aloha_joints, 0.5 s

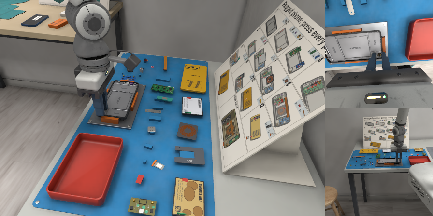R joints -20 38 126 0 16 39, 447 144 36, 0 0 -100, -31 -95 0, 14. Torso joints 545. Camera 502 -311 407, 17 75 -64, 98 -18 5
[-0.357, 0.664, 2.200, -0.006, 0.282, 0.674, 0.12, 0.545]

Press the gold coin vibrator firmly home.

[-0.357, 0.658, 2.201, -0.006, 0.288, 0.674, 0.00, 0.545]
